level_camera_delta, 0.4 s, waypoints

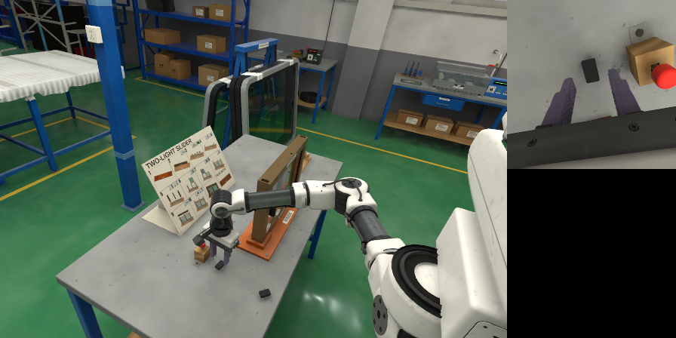R -45 751 646, 0 100 0, -85 0 53, 42. Base. Camera 804, 5 53 85, 100 -9 0

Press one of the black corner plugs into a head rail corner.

R501505500500500500500 B500500500
